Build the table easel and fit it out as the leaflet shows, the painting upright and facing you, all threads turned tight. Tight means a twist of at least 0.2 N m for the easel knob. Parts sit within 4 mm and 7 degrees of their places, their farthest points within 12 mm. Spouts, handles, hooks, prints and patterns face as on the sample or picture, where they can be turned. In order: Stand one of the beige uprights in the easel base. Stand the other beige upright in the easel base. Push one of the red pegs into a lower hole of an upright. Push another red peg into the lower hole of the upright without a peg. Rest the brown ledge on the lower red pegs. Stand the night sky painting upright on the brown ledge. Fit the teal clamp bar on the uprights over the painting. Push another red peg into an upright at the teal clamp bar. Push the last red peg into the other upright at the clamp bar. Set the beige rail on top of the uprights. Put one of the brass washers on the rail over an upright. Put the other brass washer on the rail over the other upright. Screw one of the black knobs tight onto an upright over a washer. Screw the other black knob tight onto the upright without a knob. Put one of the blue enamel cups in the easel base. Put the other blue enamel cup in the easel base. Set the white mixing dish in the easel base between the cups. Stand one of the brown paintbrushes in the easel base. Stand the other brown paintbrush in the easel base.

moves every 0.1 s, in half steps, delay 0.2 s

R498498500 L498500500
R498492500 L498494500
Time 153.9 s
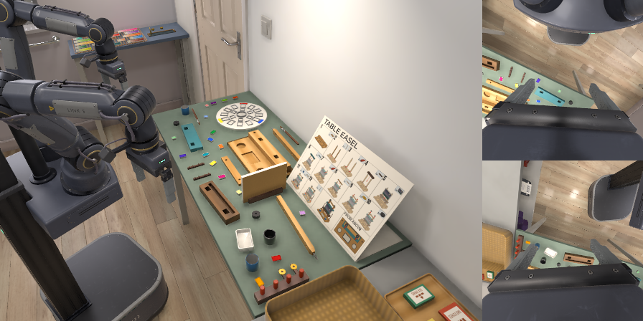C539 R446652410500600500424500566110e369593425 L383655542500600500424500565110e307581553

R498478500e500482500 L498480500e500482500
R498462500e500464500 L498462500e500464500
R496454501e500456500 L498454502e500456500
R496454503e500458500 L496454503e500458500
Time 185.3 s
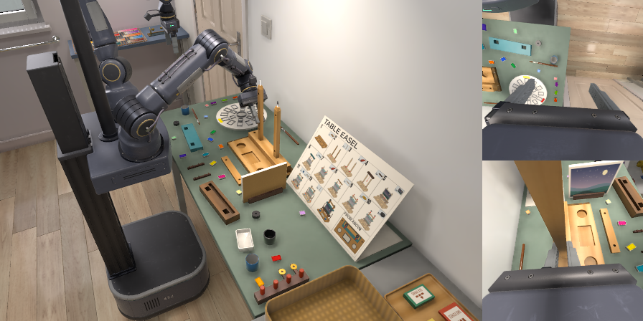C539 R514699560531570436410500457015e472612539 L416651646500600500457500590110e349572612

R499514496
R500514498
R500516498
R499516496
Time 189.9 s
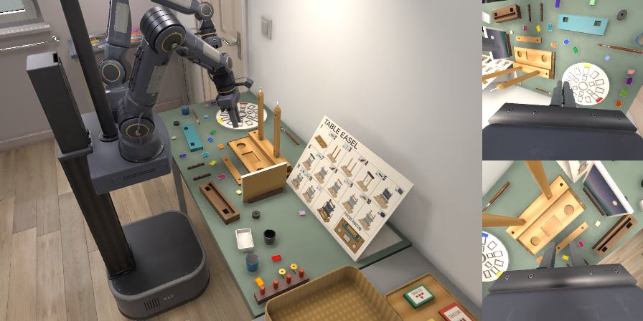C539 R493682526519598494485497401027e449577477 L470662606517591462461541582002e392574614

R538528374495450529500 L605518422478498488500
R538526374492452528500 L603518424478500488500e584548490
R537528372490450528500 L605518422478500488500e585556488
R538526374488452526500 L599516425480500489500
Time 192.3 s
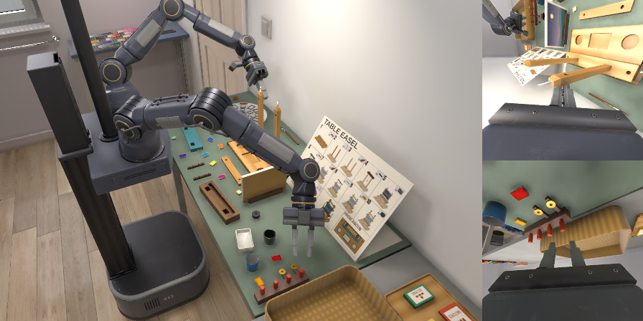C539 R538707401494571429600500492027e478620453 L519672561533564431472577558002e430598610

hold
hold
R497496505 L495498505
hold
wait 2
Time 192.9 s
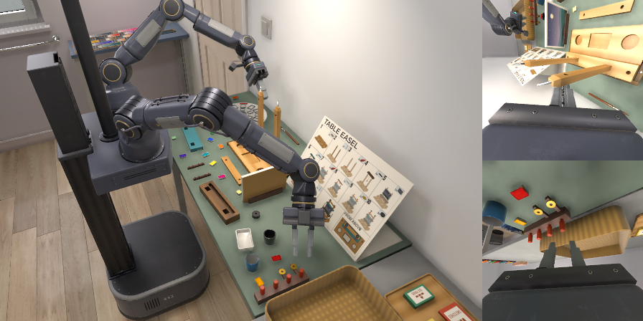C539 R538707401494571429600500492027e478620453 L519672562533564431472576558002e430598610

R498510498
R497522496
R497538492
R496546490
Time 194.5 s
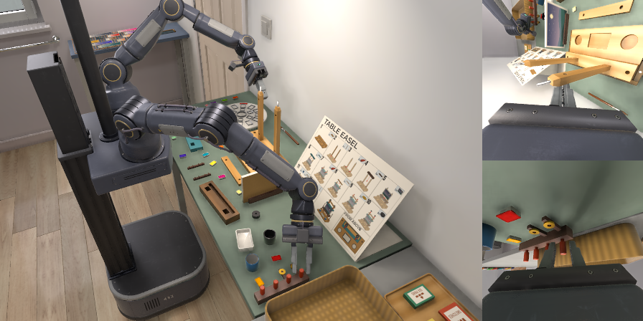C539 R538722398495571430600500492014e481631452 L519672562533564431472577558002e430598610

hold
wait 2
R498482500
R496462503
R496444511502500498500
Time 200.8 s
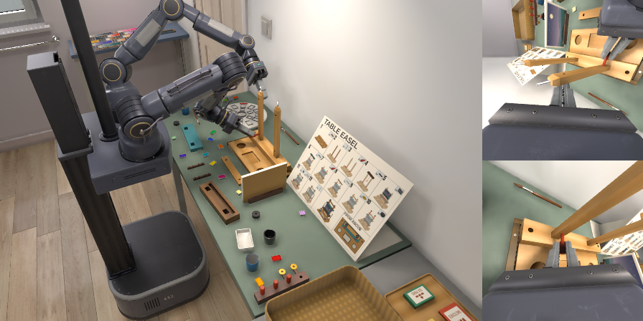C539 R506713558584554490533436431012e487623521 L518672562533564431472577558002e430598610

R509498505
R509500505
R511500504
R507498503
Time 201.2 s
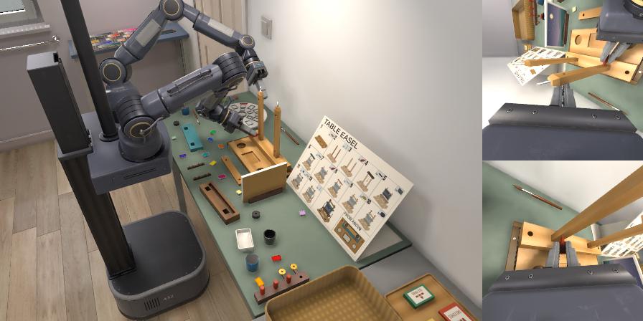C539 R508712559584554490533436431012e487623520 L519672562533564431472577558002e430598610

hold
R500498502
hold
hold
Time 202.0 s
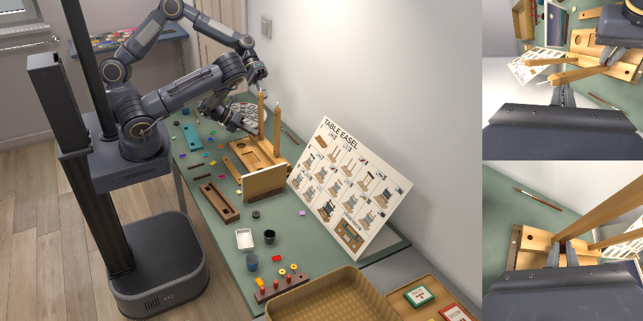C539 R510712559584554490533436431012e488623520 L518672562533564431472577558002e430598610

R507500503
hold
L498500498500500500500
hold
hold
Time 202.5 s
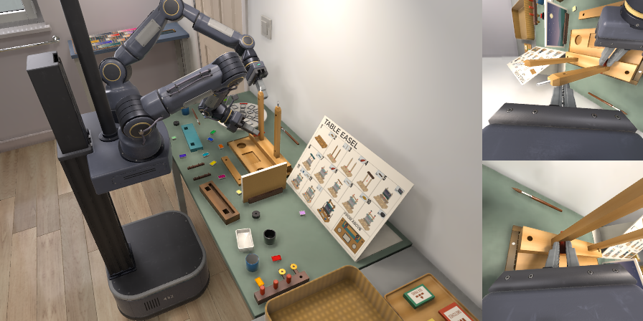C539 R511712560583554489533435431012e488623520 L519672562533564431472577558002e430598610

R502500502
R498500500502498498513
hold
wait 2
R498498498
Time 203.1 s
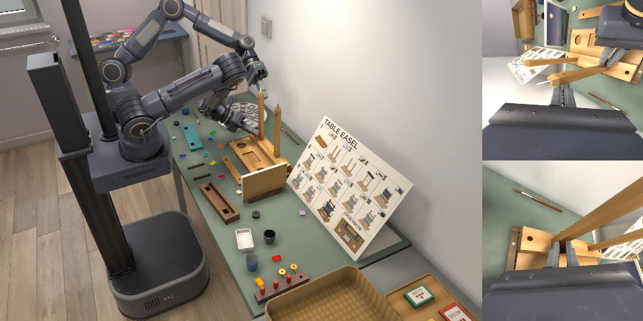C539 R511713560584553490533436431025e488623520 L519673562533564431472577558002e430598610

hold
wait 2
R484490501
R468480501
R455468499498500502500
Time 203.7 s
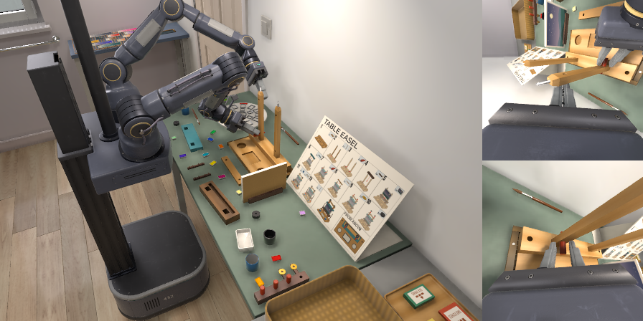C539 R511712560584553490533436431025e488623520 L519672562533564431472577558002e430598610

R455464485497498505500e494474487
R474464452494496511500
R498470417491494520500
R514470390490492526500 L498498498
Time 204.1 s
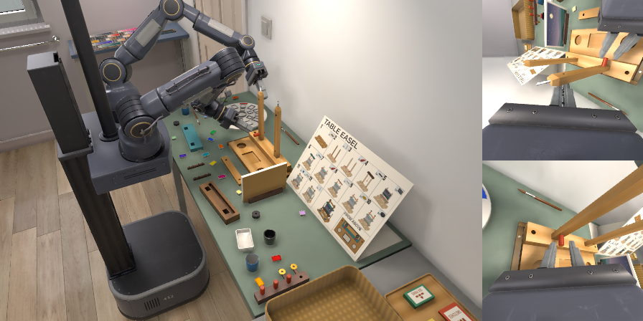C539 R503707559583555491535436432025e486619520 L519672562533564431472577558002e430598610

R520468375488490528500
R519466371487490529500
R517466373487490529500
R519466373487490529500
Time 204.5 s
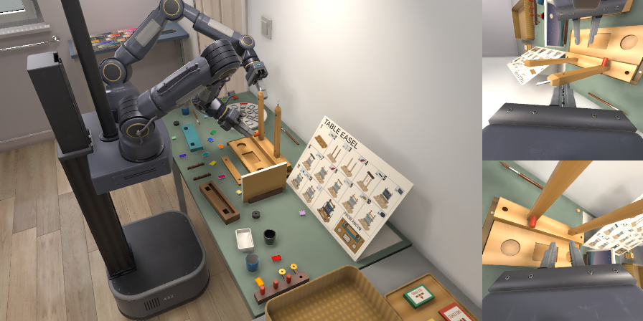C539 R506700534572569491551439440025e477598487 L519672562533564431472577558002e430598610

R519466373487490529500e387432416
R519468371487490529500e393444441
R517472371487490531500e409458465
R517478373485488529500e438474478
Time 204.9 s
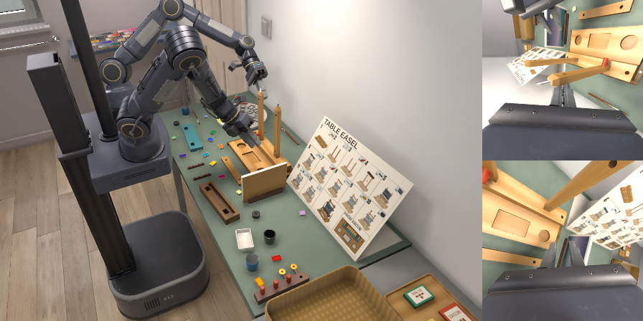C539 R510693507556582487568446450025e454583468 L519672562533564431472577558002e430598610

R519486371485488529500e464490478
R518498367483488529500
R519508369482488527500
R517516369480488528500
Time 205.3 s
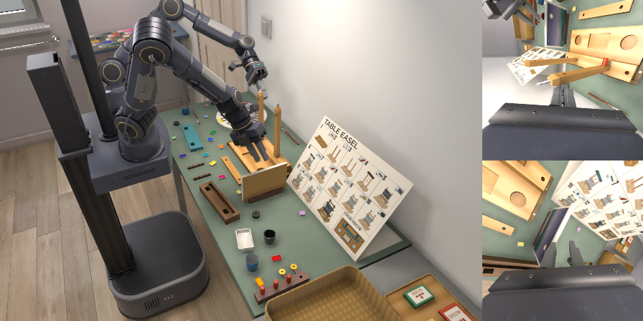C539 R514689482541589483580455460025e445579464 L519672562533564431472577558002e430598610

R516522367480488528500
R517530369480490526500
R517532371480490524500
R519532369480488526500
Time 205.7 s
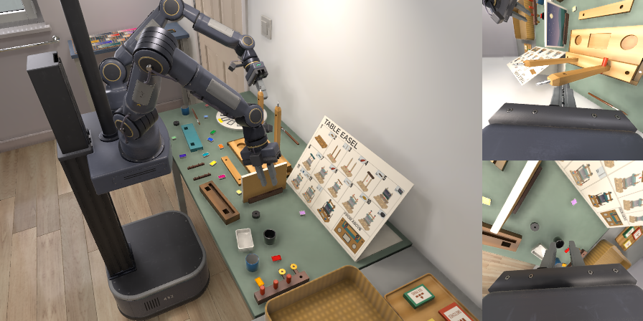C539 R519693454524593473591468472025e448584458 L519672562533564431472576558002e430598610

R519532369480488526500
R517532373480488524500
R517530373478490524500
R518526388481490521500
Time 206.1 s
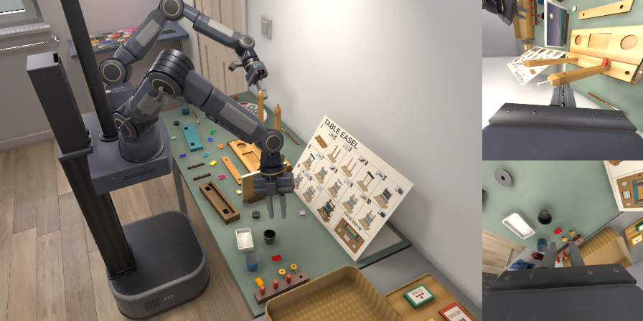C539 R524700426510592462597483482025e458595450 L519672562533564431472576558002e430598610

R515522408485492517500
R508512438488494512500
R504506465493496507500
R504500485496498503500
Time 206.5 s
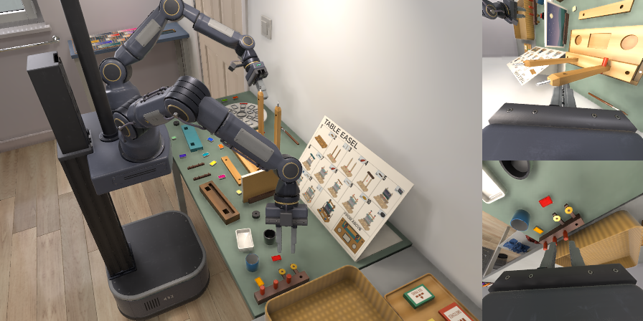C539 R528707399497586450600498490025e467612445 L519672562533564431472576558002e430598610

R501500492
R499500496498498500500
hold
hold
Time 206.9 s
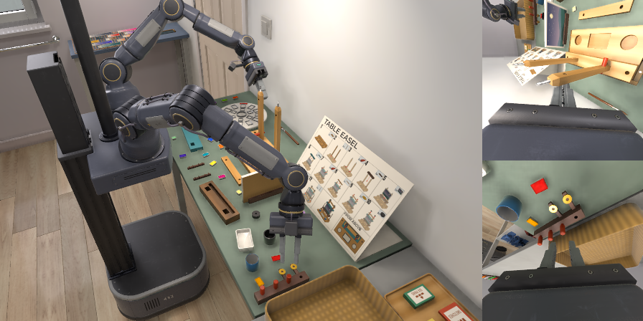C539 R529708396496585448600500492025e468614444 L519672562533564431472576558002e430598610

R498496502
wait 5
R498496502
hold
hold
hold
R496510499
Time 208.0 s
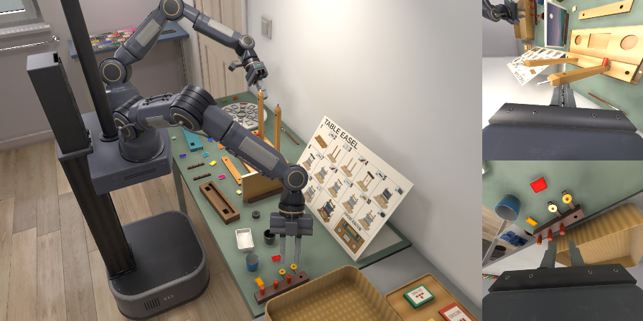C539 R529707396496585447600500492025e468614444 L519672562533564431472576558002e430598610

R497522496
R497538492
R496546490
R496546490
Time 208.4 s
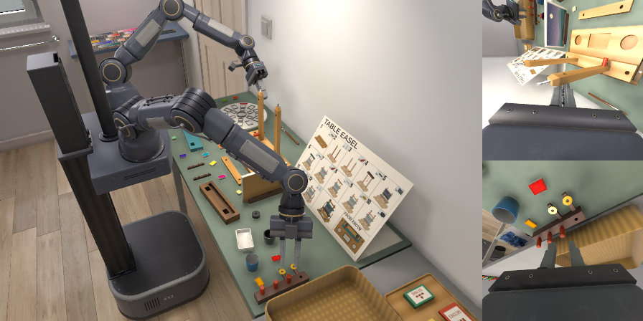C539 R529711395496585447600500492025e469616444 L519672562533564431472576558002e430598610

R497538492
R497528496
R497518496
hold
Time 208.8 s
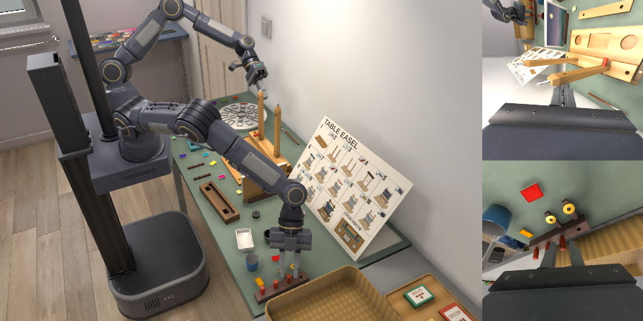C539 R529721393496585447600500492025e471623442 L519672562533564431472576558002e430598610

R496500501
R496498503500500500475
hold
hold
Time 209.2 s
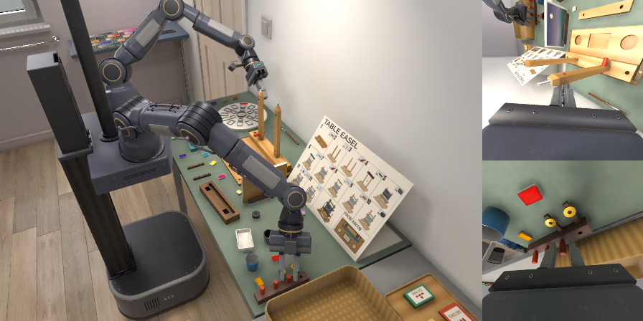C539 R529722393496585447600500492025e472624442 L519672562533564431472576558002e430598610

R498496500
hold
hold
hold
hold
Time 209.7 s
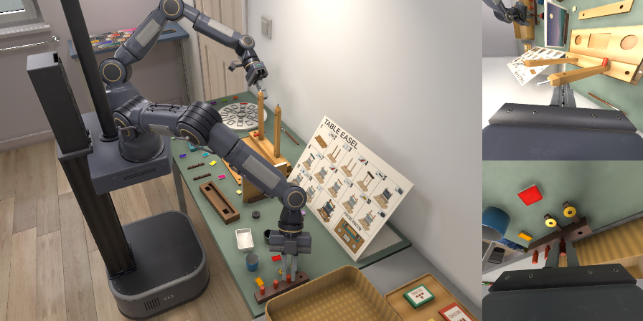C539 R529722393496585447600500492012e472624442 L519672562533564431472576558002e430598610

R498480500
R498462502500500498500
R498446511497502494500
R494440523492506489500
R490448552484512476500
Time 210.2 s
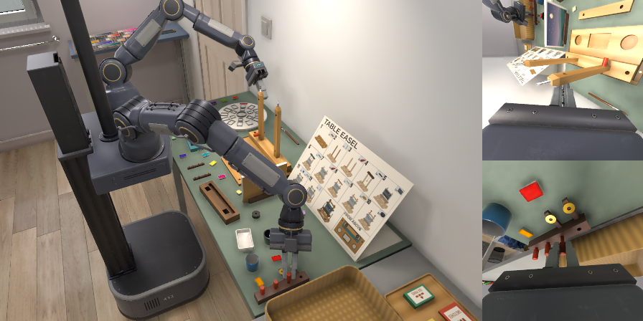C539 R529717393496585447600500492012e470619443 L519672562533564431472576558002e430598610

R487460581478518463500
R485468602476518455500
R483470604478518451500e501448557
R482472610487516445500e495458545
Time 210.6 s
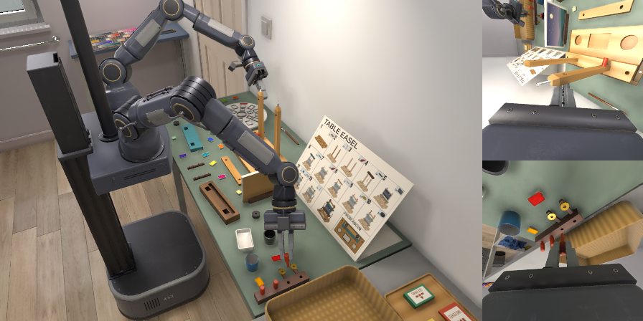C539 R527709403505579439597482486012e468608450 L519672562533564431472576558002e430598610

R483470618494510438500e490462538
R483470618504504439500e486468527
R486470620514498439500e487476516
R486472620523496441500e488480510
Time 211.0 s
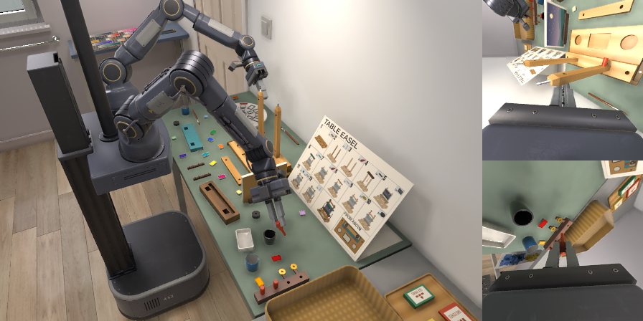C539 R524702427527565429581445480012e467597460 L519672562533564431472576558002e430598610

R486472624531494444500e489486506
R487472626538490449500
R484474622543488454500
R484474622550488461500
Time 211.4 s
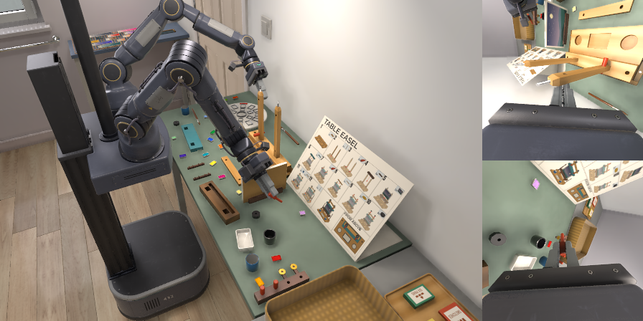C539 R521696453556558440552420471012e464592463 L519672562533564431472576558002e430598610

R482474623554488469500
R482478621557488474500
R482480621560488480500
R481496617562488486500e512520484
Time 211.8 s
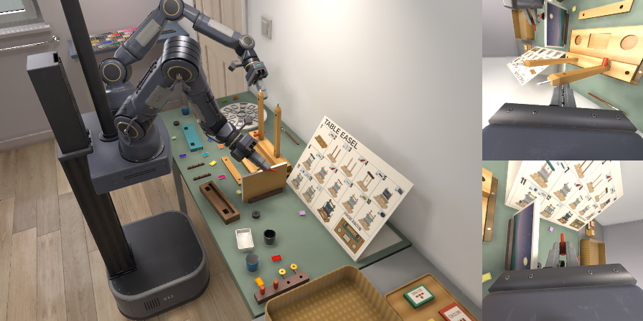C539 R518691479576555467532422446012e461590463 L519672562533564431472576558002e430598610

R482516609563486491500e534548472
R483552592562486498500e558584456
R487580577563488504500
R489594567561488510500
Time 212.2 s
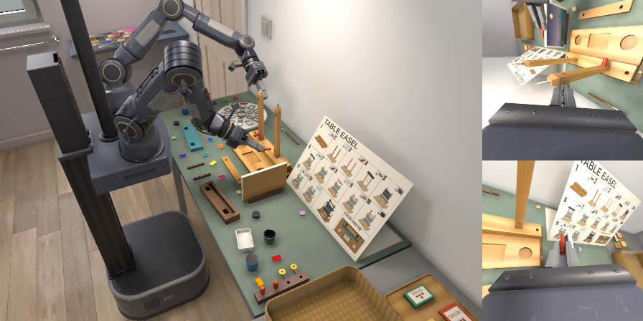C539 R514690504584554498531449420012e464594460 L518672562533564431472577558002e430598610

R489586559553488513500
R504562546538492512500
R522536535521496507500
R528516524
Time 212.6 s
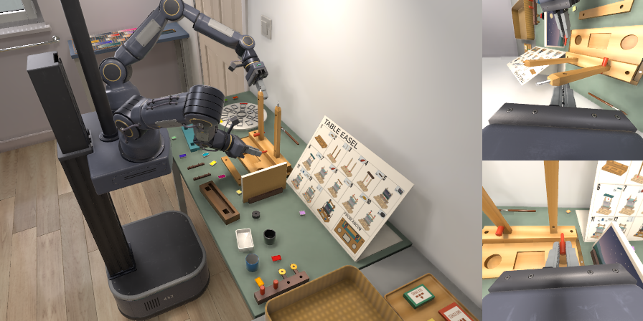C539 R511709520578553532541493409012e476624447 L519672562533564431472576558002e430598610

R523506514502500502500
R515500508
R509498505
hold
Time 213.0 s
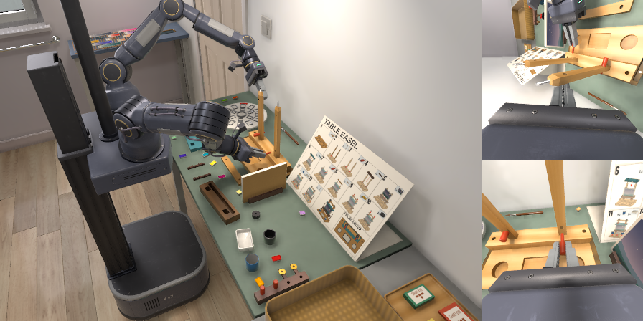C539 R517713525577553536542500409012e477627448 L519672562533564431472576558002e430598610

R500498502
hold
hold
hold
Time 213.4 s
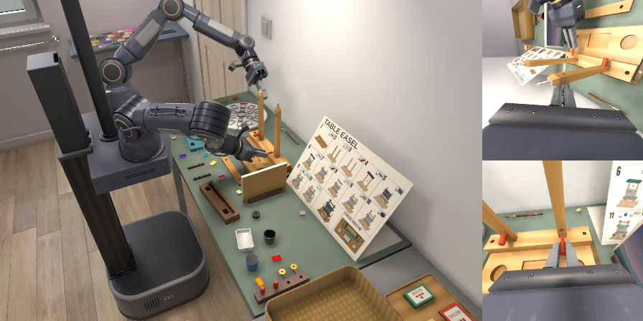C539 R518713525577553536542500409012e478627449 L519672562533564431472576558002e430598610

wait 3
R500498502
R503498504500498500500
R505498505
R507498505
R509498505
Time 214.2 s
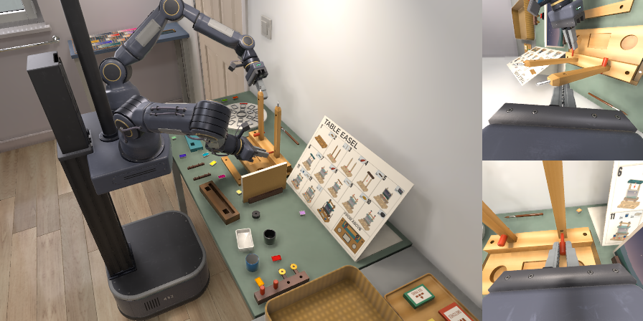C539 R519713525577553536543500410012e478626449 L519672562533564431472576558002e430598610

R509498505
R507496505
R507498507
R509498507
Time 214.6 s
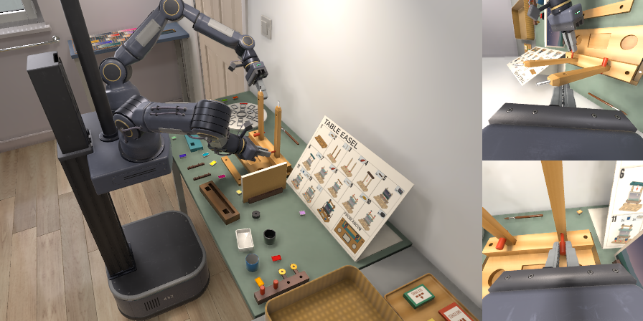C539 R521713526576553536543500410012e478626450 L519672562533564431472576558002e430598610

R509498507
R509498505
R509498505
R509498505
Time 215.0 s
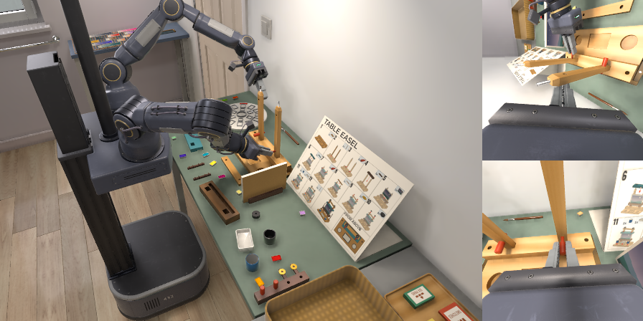C539 R523713527576553536543500410012e479626451 L519672562533564431472576558002e430598610

R509498507
R509498507
R509498507
R507498507
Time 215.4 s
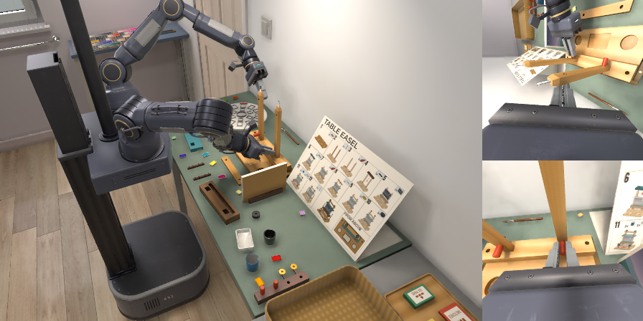C539 R525713528576553536543500410012e479626452 L519672562533564431472576558002e430598610

R507498507
R509498507
R509498505500500498500
hold
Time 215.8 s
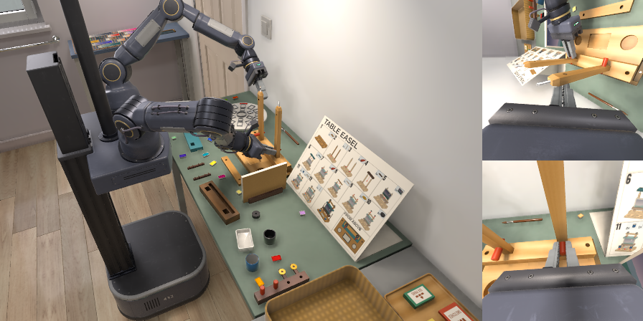C539 R526713529576554536543500410012e480626453 L518672562533564431472576558002e430598610

hold
R503498504
R498498500500500498513
hold
hold
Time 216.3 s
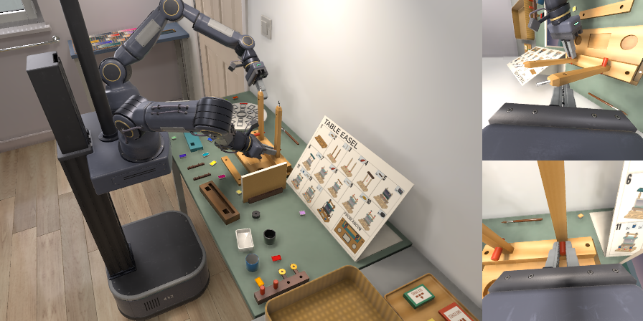C539 R526713529576554536543499410012e480626453 L519672562533564431472576558002e430598610

hold
hold
hold
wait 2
R496500501
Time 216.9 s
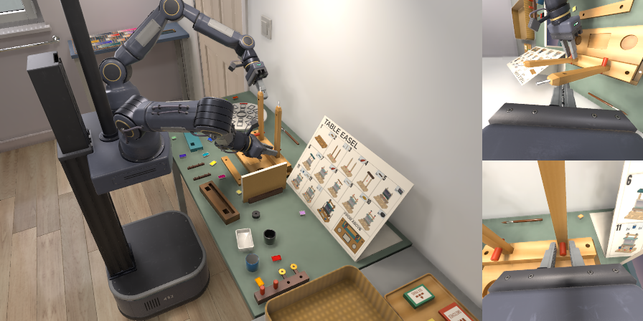C539 R526713529576553536543499410025e480626453 L519672562533564431472576558002e430598610

hold
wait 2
R485488494 L512498508
R469478487500500500540 L521498519
R454470481500496500540 L506494537505500503500
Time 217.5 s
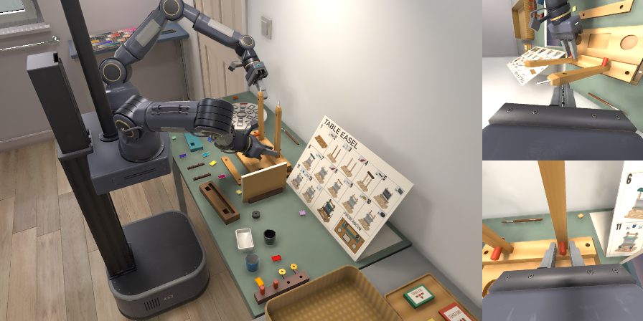C539 R526713529576553536543499410025e479625452 L519672562533564431472576558002e431598610

R448470480498490500540 L477490555511500504500
R446478483493472505540 L438482567517500505500
R449490488489454510528 L407482576520500509500
R449498488486444512500 L393480579522500511500
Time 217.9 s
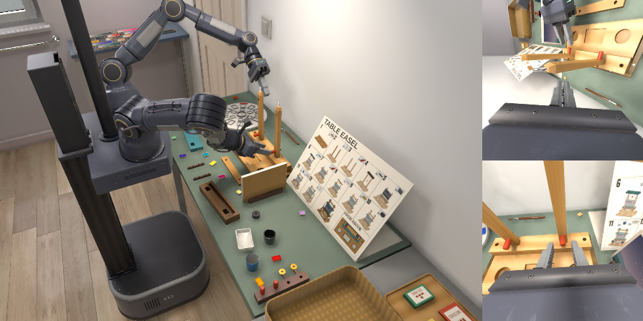C539 R516707525574555540548499412049e472617446 L518671571531569434471573562002e427595612

R449502486484440513500 L390480581524500512500
R449504486484438513500 L388478582524500512500
R449504484484438511500 L390478581522500511500
R448504482481438509500 L390480581522500511500e418458495
